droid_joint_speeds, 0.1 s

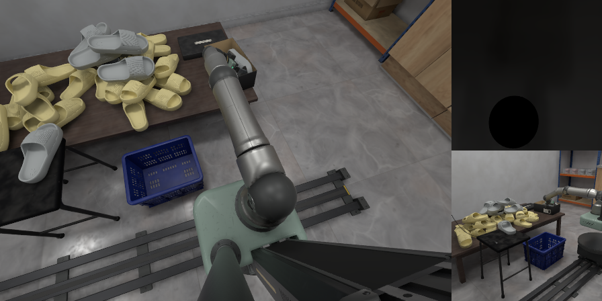R joints -3 83 -14 37 -45 57 -80, 797 -189 418, 20 -76 -62, 96 28 -4, 99. Torso joints 138. Base. Camera -9 132 1127, 41 -12 -91, -29 -96 0

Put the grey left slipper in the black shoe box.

[-0.01, -0.01, 0.00, 0.00, 0.01, 0.02, -0.01, 0.10, 0.000, 0.000, 0.000, 0.00]
